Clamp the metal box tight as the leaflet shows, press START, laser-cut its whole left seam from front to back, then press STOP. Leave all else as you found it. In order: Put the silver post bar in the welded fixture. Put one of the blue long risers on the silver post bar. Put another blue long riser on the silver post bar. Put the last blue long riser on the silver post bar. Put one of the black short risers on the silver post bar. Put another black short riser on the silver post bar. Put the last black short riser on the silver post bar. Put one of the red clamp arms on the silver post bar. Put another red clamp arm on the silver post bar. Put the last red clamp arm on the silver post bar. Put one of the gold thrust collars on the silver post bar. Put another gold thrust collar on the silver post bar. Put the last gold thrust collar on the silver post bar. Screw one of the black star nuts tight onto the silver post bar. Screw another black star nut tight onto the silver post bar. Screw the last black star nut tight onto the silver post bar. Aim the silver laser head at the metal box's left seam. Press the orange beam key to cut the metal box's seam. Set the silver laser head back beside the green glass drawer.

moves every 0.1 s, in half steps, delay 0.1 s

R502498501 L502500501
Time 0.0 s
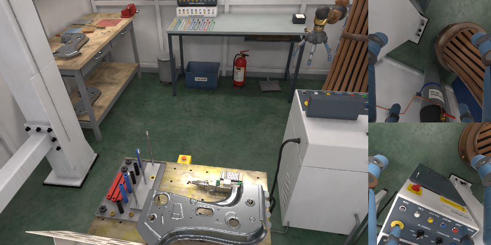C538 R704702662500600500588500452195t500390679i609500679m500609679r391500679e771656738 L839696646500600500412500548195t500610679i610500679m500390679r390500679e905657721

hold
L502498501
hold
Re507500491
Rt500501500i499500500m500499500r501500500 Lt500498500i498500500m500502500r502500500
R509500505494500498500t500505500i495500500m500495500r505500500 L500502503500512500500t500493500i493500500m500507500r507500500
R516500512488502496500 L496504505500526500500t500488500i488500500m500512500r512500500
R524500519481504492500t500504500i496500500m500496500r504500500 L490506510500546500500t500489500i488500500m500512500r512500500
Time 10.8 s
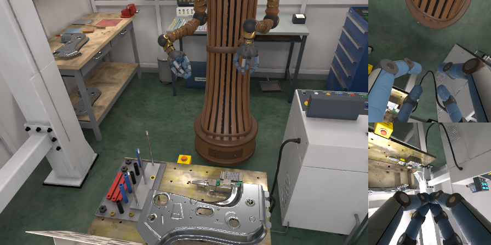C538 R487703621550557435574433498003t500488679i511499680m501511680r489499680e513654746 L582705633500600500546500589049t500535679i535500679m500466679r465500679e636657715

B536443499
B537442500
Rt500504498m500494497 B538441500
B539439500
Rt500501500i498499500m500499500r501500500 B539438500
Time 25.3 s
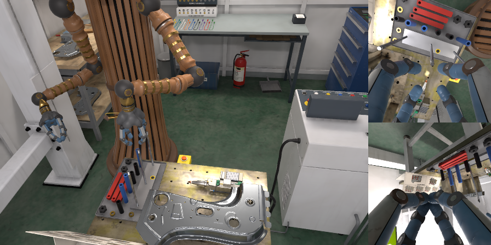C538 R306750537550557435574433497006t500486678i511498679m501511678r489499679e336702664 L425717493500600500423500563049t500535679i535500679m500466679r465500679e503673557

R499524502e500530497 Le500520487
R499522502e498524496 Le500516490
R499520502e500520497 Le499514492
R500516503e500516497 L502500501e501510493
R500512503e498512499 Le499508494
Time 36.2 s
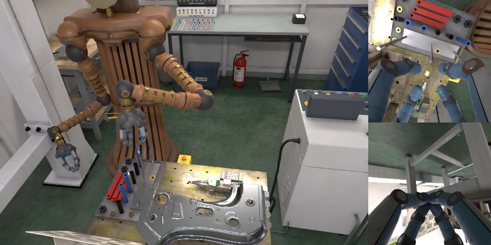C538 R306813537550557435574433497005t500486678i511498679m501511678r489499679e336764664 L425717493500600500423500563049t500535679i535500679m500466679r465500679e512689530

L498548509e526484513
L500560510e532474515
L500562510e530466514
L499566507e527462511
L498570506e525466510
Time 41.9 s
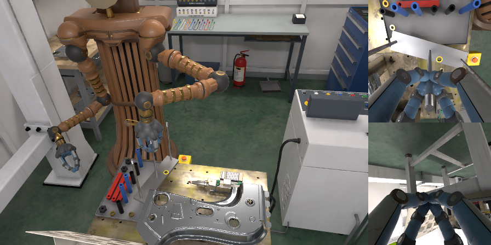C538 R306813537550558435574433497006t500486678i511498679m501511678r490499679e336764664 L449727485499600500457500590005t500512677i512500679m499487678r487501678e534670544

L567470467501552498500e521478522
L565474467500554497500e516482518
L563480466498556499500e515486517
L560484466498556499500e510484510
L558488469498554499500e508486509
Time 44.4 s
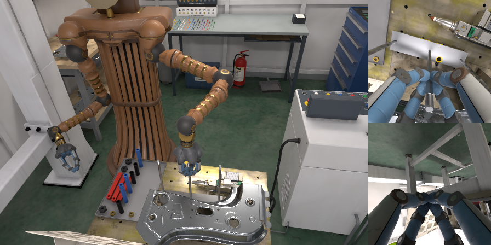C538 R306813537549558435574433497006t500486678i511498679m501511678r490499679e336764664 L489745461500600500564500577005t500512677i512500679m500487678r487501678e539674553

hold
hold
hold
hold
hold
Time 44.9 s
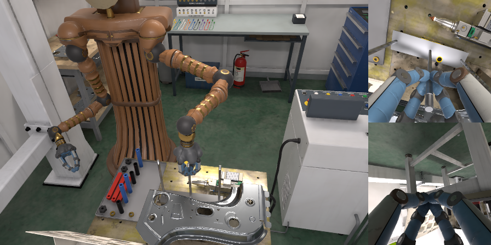C538 R306813537550558435574433497006t500486678i511498679m501511678r490499679e336764664 L489745461500600500564500577005t500512677i512500679m500487678r487501678e539674553

hold
hold
Rm500496498
hold
hold
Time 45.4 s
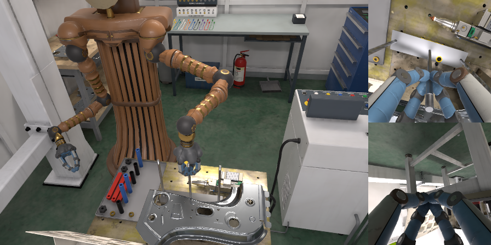C538 R306813537550558435574433497006t500486678i511498679m501511678r490499679e336764664 L489745461500600500564500577005t500512677i512500679m500487678r487501678e539674553

hold
hold
hold
hold
hold
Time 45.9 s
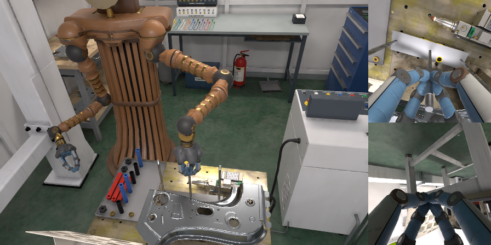C538 R306813537550558435574433497006t500486678i511498679m501511678r490499679e336764664 L489745461500600500564500577005t500512677i512500679m500487678r487501678e539674553

hold
hold
hold
hold
hold
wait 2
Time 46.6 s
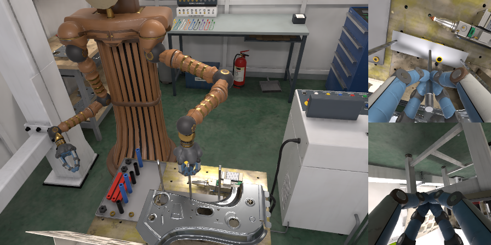C538 R306813537550558435574433497006t500486678i511498679m501511678r490499679e336764664 L489745461500600500564500577005t500512677i512500679m500487678r487501678e539674553

Ri495499498
hold
Rm499496498
Rt500503499
hold
hold
Rt500502499i496500497
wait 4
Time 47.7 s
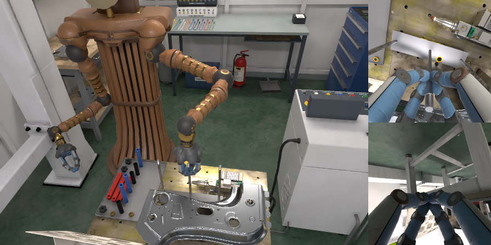C538 R306813537550558435574433497006t500486678i511498678m501511678r489499679e336764664 L489745461500600500564500577005t500512677i512500679m500487678r487501678e539674553

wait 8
Ri496500498
hold
hold
hold
hold
hold
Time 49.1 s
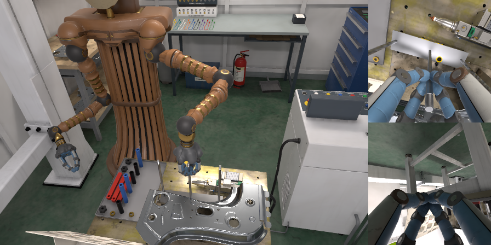C538 R306813537550558435574433497006t500486678i511498678m501511678r489499679e336764664 L489745461500600500564500577005t500512677i512500679m500487678r487501678e539674553

hold
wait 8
L497486500
hold
L497486498
L498486496
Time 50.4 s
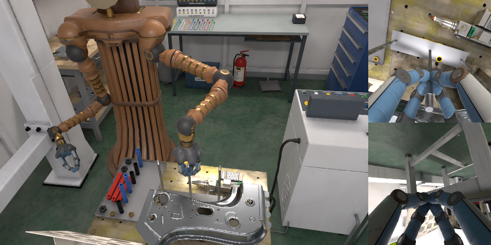C538 R306813537550558435574433497006t500486678i511498678m501511678r489499679e336764664 L489745460500600500564500577005t500512677i512500679m500487678r487501678e539674552

L496488492
L497488488e490494484
L497488485e488496483
L495488483e488494483
L495488483498502499500e488494483
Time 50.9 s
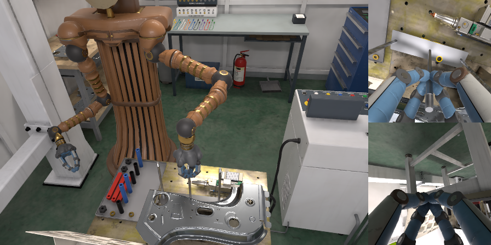C538 R306813537549558435574433497006t500486678i511498678m501511678r489499679e336764664 L489746456500600500564500577005t500512677i512500679m500487678r487501678e536674549

L497488485e488496483
L496490486e490496487
L494490488e488498486
L496492492e490498487
L498494496e493500492
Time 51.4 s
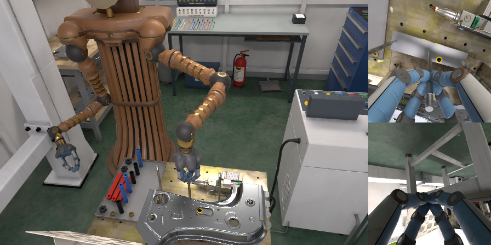C538 R306813537549558435574433497006t500486678i511498678m501511678r489499679e336764664 L488747452500600500564500577005t500512677i512500679m500487678r487501678e534674546

L498494499e495502493
Rm500496498 L498492499e495500493
L497494500e495500493
L498496503e495500493
L498496503e497502498
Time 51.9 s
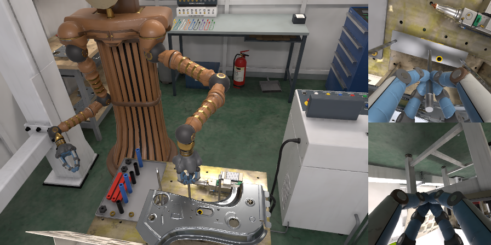C538 R306813537550558435574433497006t500486678i511498678m501511678r490499679e336764664 L488749451500600500564500577005t500512677i512500679m500487678r487501678e533675545

L500494503e498502499
L499494504e497500495
L498494503e497498495
L498492503e497498495
Le498500499
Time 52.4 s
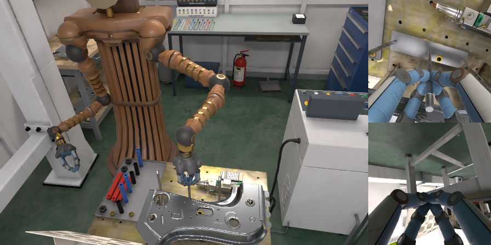C538 R306813537550558435574433497006t500486678i511498678m501511678r490499679e336764664 L488751451500600500564500577005t500512677i512501679m499487678r487501678e533676545

L498488503
hold
hold
Rm499496498 L498488503
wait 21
L498498503500502500500t500486491i476500484m501523485r523499485
Lt500495497i491500495m500508495r508500495
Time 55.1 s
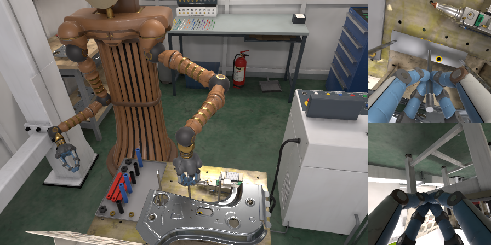C538 R306813537550558435574433497006t500486678i511498678m501511678r490499679e336764664 L488752451500600500565500576005t500512677i512500679m499487678r487501678e533677545

Lt500501500i501500500m500499500r499500500
L498494503t500501500i501500500m500499500r499500500
L498474503t500502500i502500500m500498500r499500500e501480496
L498448503t500502499i502500499m500498499r499500499
L499416504t500506500i507500500m500494500r495500499
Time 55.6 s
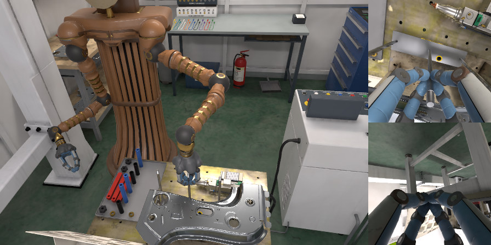C538 R306813537550558435574433497006t500486678i511498678m501511678r490499679e336764664 L488746451500600500565500576011t500515678i515500679m499484678r484501679e534673545

L491400511502496501500t500512500i512500500m501489500r487500499
L469412536500486500500t500517501i517500500m501484500r481500499e509460505
L441440565500474500500t500514501i516500501m501485501r484500501e514472514
L424470586502468501500r491500501e513492516
L415490594502464501500e510512516
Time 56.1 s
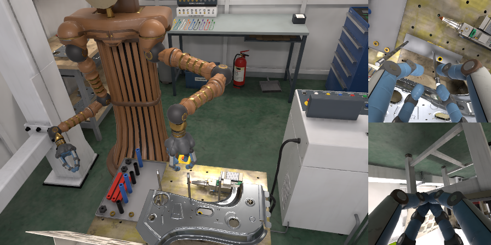C538 R306813537550557435574433497006t500486678i511498678m501511678r490499679e336765664 L477727463500600499551501586047t500533679i533500679m500467679r466501678e537665548

L414498595502464501500t500501500e505512509
L411500596502464501500
L411502596503464502500
L411500596503464502500e490516490
L413500597502464501500e484512482
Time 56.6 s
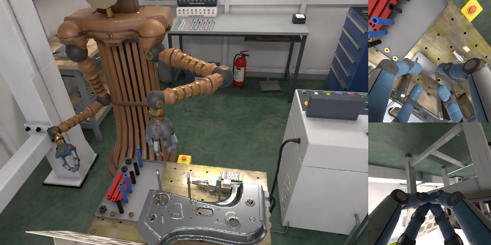C538 R306813537550558435574433497006t500486678i511498678m501511678r490499679e336764664 L454727489500600499519501598049t500534679i535500679m500466679r465501679e538668549

L413500597502464501500e479512475
L413500597503464502500e474510469
L410502597503464502500e467510461
L411512596502460501500
L415524594502460501500
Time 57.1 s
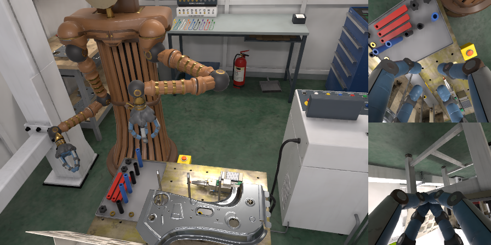C538 R306813537550558435574433497006t500486678i511498678m501511678r490499679e336764664 L430728515501600499483502599049t500534679i535500679m500466679r465501679e530671540

L422548586503462502500
L432570576503466502500
L448594559502480501500e459566481
L466606540e474564497
L481602524e488560511
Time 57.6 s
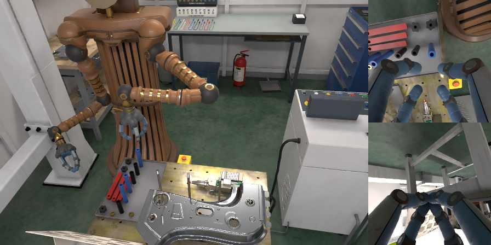C538 R306813537550558435574433497006t500486678i511498678m501511678r490499679e336764664 L414750532501600500460501592049t500534679i535500679m500466679r465501679e517686532

L491588511e498550516
L496562505
L500538503
L500518503
hold
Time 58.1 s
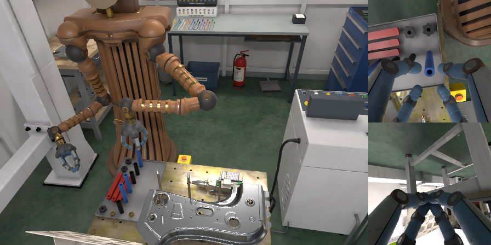C538 R306813537550558435574433497006t500486678i511498678m501511678r490499679e336764664 L413765534500600500461500592049t500534679i535500679m500466679r465501679e517695535

hold
hold
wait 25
L500520500t500498500i497500499m500503500r502499500
L500542500t500495500i494500499m500505500r504499500
L500552500
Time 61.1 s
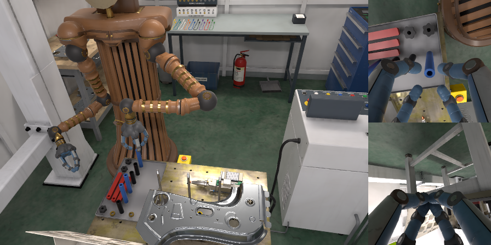C538 R306813537550557435574433497006t500486678i511498678m501511678r490499679e336764664 L413769533500600500461500592047t500534679i534500679m500467679r466500679e517697536

L500550503t500495500i495500500m500506500r505500500e500518510
L500544503t500496500i496500500m500506500r504500500e499514507
L499536502t500496500i496500500r504500500
L499520502t500496500i495500500m500506499r505500500
Lt500495500i495500500m500506499r505500500
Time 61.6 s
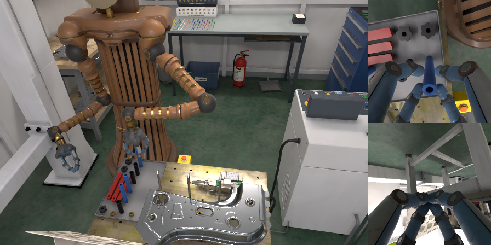C538 R306813537550557435574433497006t500486678i511498678m501511678r490499679e336764664 L413781533500600500461500592032t500526679i527500679m500474679r472500679e516701538

L500498503t500495500i495500500m500505500r505500500
Lt500495500i495500500m500505500r505500500
Lt500495500i495500500m500505500r505500500
Lt500500501i495500500m500501500r505500500
Lt500501500i495500500r505500500
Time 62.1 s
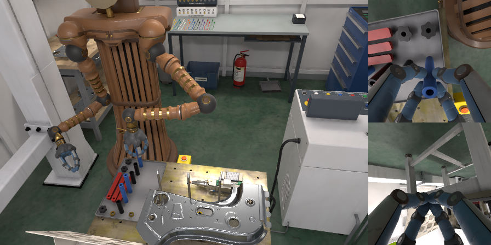C538 R306813537550557435574433497006t500486678i511498678m501511678r490499679e336764664 L413781533500600500461500592021t500520679i520500679m500480680r479500679e517701539

Lt500496498i495500498m500507497r505500498
Lt500490495i489499493m500513493r511500493
L499496502t500486493i483499489m500519489r517500489
L499476502i482500489m500519489r518500489
L499450502i483501490
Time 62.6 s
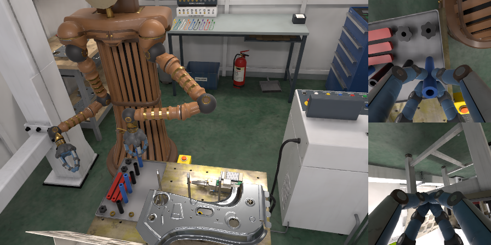C538 R306813537550557435574433497006t500486678i511498678m501511678r490499679e336764664 L413779533500600500461500592018t500519679i518500678m499481679r480500678e517701538

L500430500m501518490e503470487
L500416500i484501491r517499491e502460481
L499396502e501450476
L499380502e497442472
L499372502e495436471
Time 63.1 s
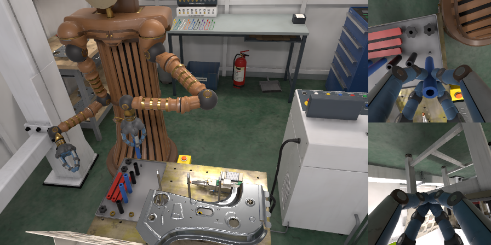C538 R306813537550557435574433497006t500486678i511498678m501511678r490499679e336764664 L413754533500600499461500592018t500519679i518500678m500481679r481500679e517689533

L499372502e495432471
L499372502e492426471
L500370500e490424474
L505370497e496422482
L513374490e502426491
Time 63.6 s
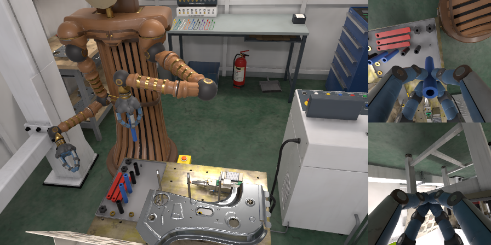C538 R306813537550557435574433497006t500486678i511498678m501511678r490499679e336764664 L414718533500600499461501592018t500519679i518500678m500481679r481500679e516668527

L534386473503502500500m502518490r516498491e523438513
L557404454503506500500e548442536
L578434437501510498500e572418564
L591460427501512498500e583390589
L599478423500512500500e572420590
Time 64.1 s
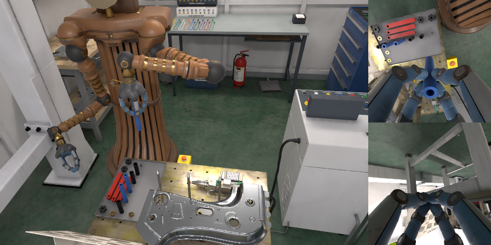C538 R306813537550557435574433497006t500486678i511498678m501511678r490499679e336764664 L431696519500600501468499595018t500519679i518500678m500481679r481500678e530646540

L601488421498510499500e556452578
L599494420498510499500e542468564
L597494419498510499500e534488550
L597494419497510500500e524510534
L599496420498510499500t500488493i485502491r516498491e518522522
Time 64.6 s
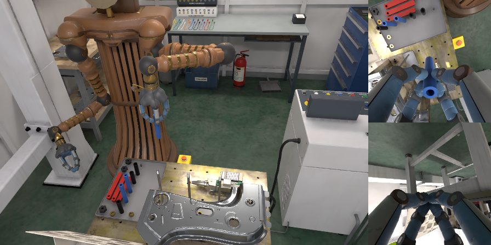C538 R306813537550557435574433497006t500486678i511498678m501511678r490499679e336764664 L458695496499600501478499597018t500519679i518500678m500481679r481500678e542641557

L598496422498512499500e510514513
L596496421497512498500e506474518
L598494422497510498500e500466510
L598492422497510498500e497490498
L597494419497510498500e493504487
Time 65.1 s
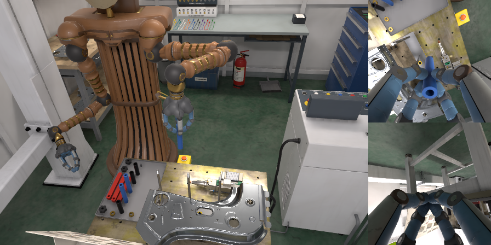C538 R306813537550557435574433497006t500486678i511498678m501511678r490499679e336764664 L486694474499600501489499599018t500519678i518500678m500481679r481499678e543639560

L597494419497510498500e487506477
L596494421497512498500e484508472
L595494422497512498500e477500464
L588496427498510496500
L581494434498508496500
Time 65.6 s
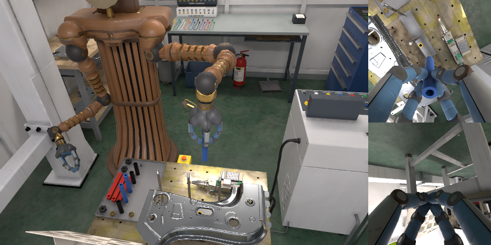C538 R306813537549558435574433497006t500486678i511498678m501511678r490499679e336764664 L514693452499600501499499600018t500519678i518501678m500481679r481499678e538639552

L561496449497506498500
L541496464497504498500
L523496477498504496500m500519489
L510496487
L502498494
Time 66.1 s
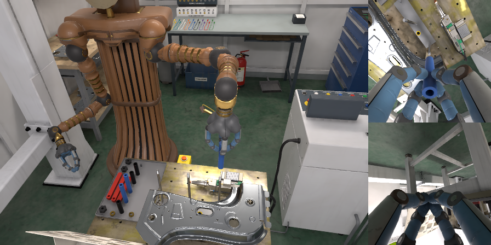C538 R306813537550558435574433497006t500486678i511498678m501511678r490499679e336764664 L525692443499600501504499600018t500519678i518500678m500481679r481499678e533640545

hold
L498498503
hold
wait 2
L496496502
L494496501t500487493i485501492r515498492
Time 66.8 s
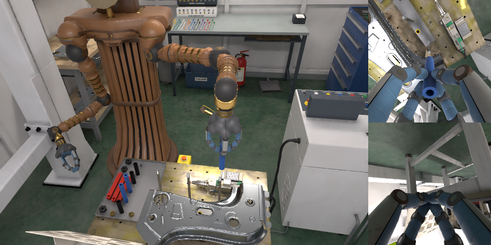C538 R306813537550558435574433497006t500486678i511498678m501511678r490499679e336764664 L525693442500600501504499600018t500519678i518500678m500481679r481499678e533640545

L496496502e495492496
Le497492500
hold
L498496503
hold
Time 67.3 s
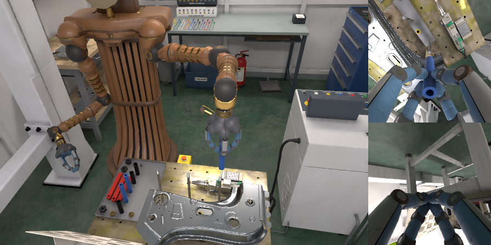C538 R306813537550558435574433497006t500486678i511498678m501511678r490499679e336764664 L525693442500600501504499600018t500519678i518500678m500481679r481499678e533639545

hold
hold
Ri495499498
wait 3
L496518505
L494538508
L495548506
L495546506
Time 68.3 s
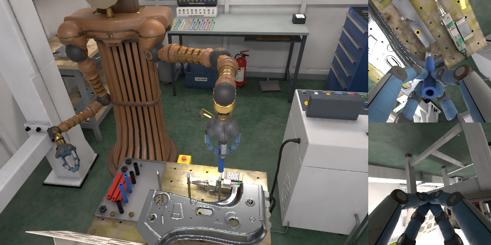C538 R306813537550558435574433497006t500486678i511498679m501511678r489499679e336764664 L524700443500600501504499600018t500519678i518500678m500481679r481499678e535643546

L495536506
L498524506
Ri496500498 L499516504
L498510503
L498508503i486501492m501520488e498502499
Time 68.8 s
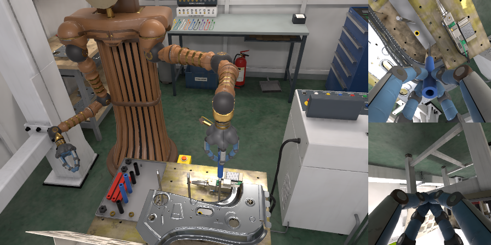C538 R306813537550558435574433497006t500486678i511498679m501511678r489499679e336764664 L524708443500600501504499600018t500519678i518500678m500481679r481499678e536648546

L499508502e499500502
L499510502
L498512503
L498508503
L499500502
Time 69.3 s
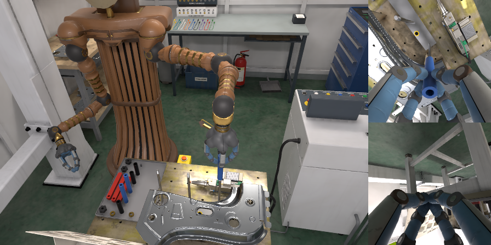C538 R306813537550558435574433497006t500486678i511498679m501511678r489499679e336764664 L524711443500600501504499600018t500519678i518500678m500481678r481499678e536649547

hold
L498496503
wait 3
L500496503
hold
hold
